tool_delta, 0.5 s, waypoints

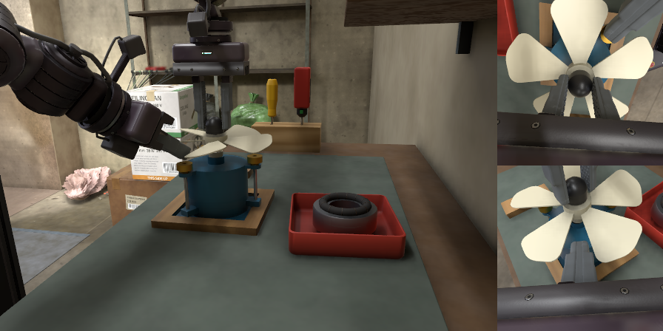R -107 147 580, 54 57 61, 75 0 -66, 0. L -58 113 635, -1 100 0, -98 0 18, 29. Base. Camera 1131, -1 29 96, 100 3 0

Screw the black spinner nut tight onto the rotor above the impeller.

R500501500500500500501 L500499504500500627472 B500500500
